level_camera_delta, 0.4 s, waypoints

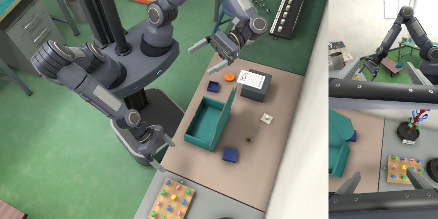R -96 1020 382, 55 76 -36, -29 -24 -93, 110. L 47 749 620, -87 10 -48, -48 8 88, 110. Base. Camera 1179, -9 86 50, 99 10 0

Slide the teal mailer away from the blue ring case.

R609554612523517484500 L500500500500500500500 B500500500
